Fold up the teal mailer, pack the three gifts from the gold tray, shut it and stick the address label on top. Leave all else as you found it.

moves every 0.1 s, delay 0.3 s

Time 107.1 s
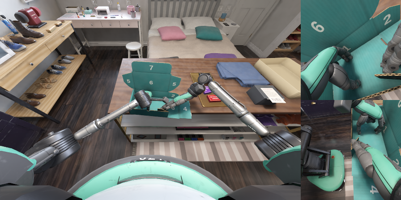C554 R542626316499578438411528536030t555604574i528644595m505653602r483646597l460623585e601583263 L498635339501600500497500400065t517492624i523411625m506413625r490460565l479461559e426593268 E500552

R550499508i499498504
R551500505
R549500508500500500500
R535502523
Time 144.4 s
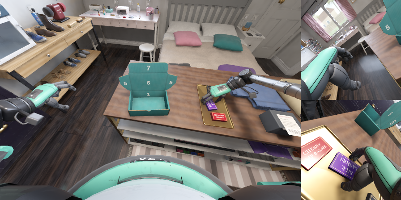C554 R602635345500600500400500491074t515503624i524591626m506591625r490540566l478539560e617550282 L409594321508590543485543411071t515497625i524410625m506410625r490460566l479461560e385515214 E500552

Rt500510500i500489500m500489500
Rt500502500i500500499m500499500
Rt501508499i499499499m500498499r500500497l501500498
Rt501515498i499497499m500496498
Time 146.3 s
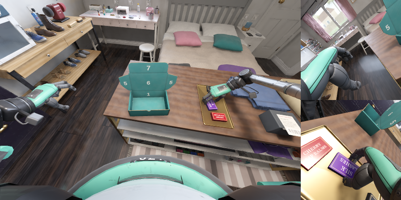C554 R602635345500600500400500491050t515515624i523580625m506580625r490542556l478541551e617550282 L409594321508590543485543411071t515497625i524410625m506410625r490460566l479461560e385515214 E500552

R503492504
R503478504e519474484
R502464503e522469479
R500457501499501500500e522468477
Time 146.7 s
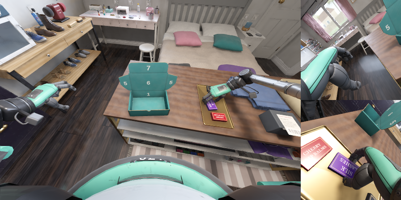C554 R602634344500600500400500491050t515515624i523580625m506580625r490543556l478542551e617550282 L409594321508590543485543411071t515497625i524410625m506410625r490460566l479461560e385515214 E500552

R493462500499505500500
R485474499499509501500
R480486499500513501500
R477495499500516501500
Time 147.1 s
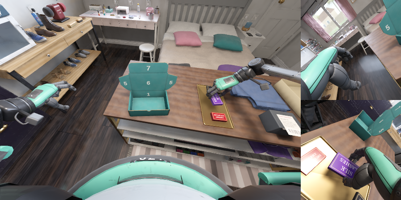C554 R600616344500600500400500494050t515515624i523580625m506580625r490543556l478542551e625539276 L409594321508590543485543411071t515497625i524410625m506410625r490460566l479461560e385515214 E500552

R474499498499518501500
R472501498499518501500
R472501497500518500500
R473502497500518500500
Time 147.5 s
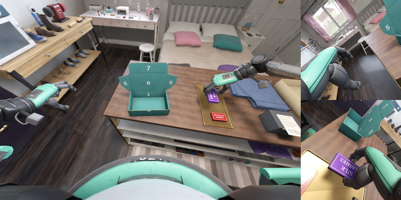C554 R591611342500600500401500514050t515515624i523580625m506580625r490543556l478542551e629537269 L409594321508590543485543411071t515497625i524410625m506410625r490460566l479461560e385515214 E500552

R473502497500517500500t500514498
R472502497500517500500
R473501498500518501500
R473501498500518501500e501491499
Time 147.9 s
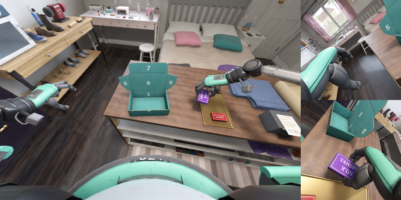C554 R577611340501600500410500543050t515515624i523580625m506580625r490543556l478542551e632535262 L409594321508590543485543411071t515497625i524410625m506410625r490460566l479461560e385515214 E500552

R473502497499518500500
R472501498499518500500
R472501499500518501500
R471501500500518501500
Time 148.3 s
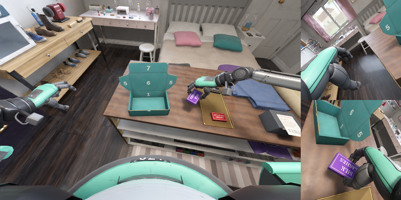C554 R564610338501600500424500565050t515515624i523580625m506580625r490543556l478542551e632533262 L409594321508590543485543411071t515497625i524410625m506410625r490460566l479461560e385515214 E500552

R465501500500518501500
R456501502501518500500
R451501503500518500500
R450501504500517501500
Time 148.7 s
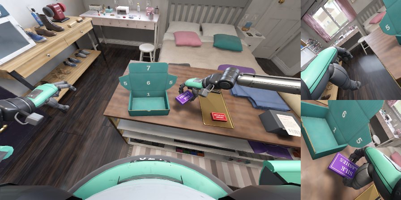C554 R549610336500600500444500583050t515515624i523580625m506580625r490543556l478542551e629533269 L409594321508590543485543411071t515497625i524410625m506410625r490460566l479461560e385515214 E500552

R449502504500517501500e455507552
R449502504500517500500e446507552
R449502504500517500500e439509548
R451504503500517501500e437511541
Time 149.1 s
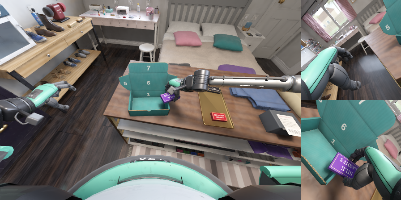C554 R530610336500600500464500593050t515515624i523580625m506580625r490543556l478542551e621536281 L409594321508590543485543411071t515497625i524410625m506410625r490460566l479461560e385515214 E500552

R459511503500514501500e440513532
R471517503500510500500e449513522
R486513502
R497505501
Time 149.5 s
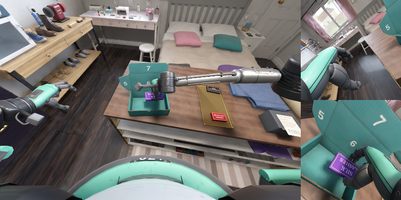C554 R508611338499600500488500599050t515515624i523580625m506580625r490543556l478542551e601541299 L409594321508590543485543411071t515497625i524410625m506410625r490460566l479461560e385515214 E500552

hold
hold
hold
hold
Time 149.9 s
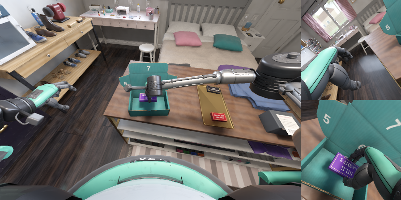C554 R502615338500600500495500600050t515515624i523580625m506580625r490543556l478542551e590544303 L409594321508590543485543411071t515497625i524410625m506410625r490460566l479461560e385516214 E500552

R501502502
R502502503
hold
hold
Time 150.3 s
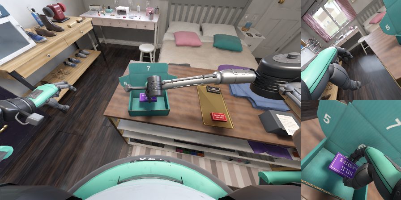C554 R502615338500600500494500600050t515515624i523580625m506580625r490543556l478542551e591544303 L409594321508590543485543411071t515497625i524410625m506410625r490460566l479461560e385516214 E500552

R501502501
hold
R501509501
R501522502
R501531503
R502533503
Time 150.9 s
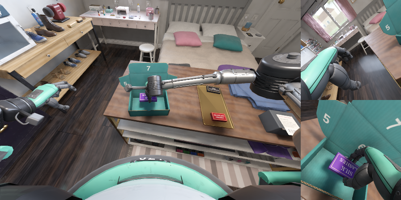C554 R502615338500600500494500600050t515515624i523580625m506580625r490543556l478542551e590545303 L409594321508590543485543411071t515497625i524410625m506410625r490460566l479461560e385516214 E500552

R502530503e481512504
R501526502e481510504
R501521501e482510503
R501516501e484508502
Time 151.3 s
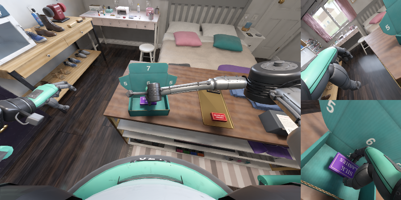C554 R502626338500600500494500600050t515515624i523580625m506580625r490543556l478542551e589550302 L409594321508590543485543411071t515497625i524410625m506410625r490460566l479461560e385516214 E500552

R502512501t500507499i500496500m500496499
Rt501500500i500499500m500499500
Rt500499500i500501500m500501500
R501502501500501500500t500499500i500502500m500502500
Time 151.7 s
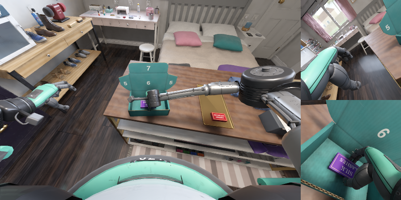C554 R502635339500600500494500600050t515515624i523580625m506580625r490543556l478542551e586554302 L409594321508590543485543411071t515497625i524410625m506410625r490460566l479461560e385516214 E500552

Rt500498500i500502500m500502500
R501502502500500500500t500498500i500503500m500503500
Rt500491500i500508500m500508500r500498504l500499503
Ri500506500m500507500
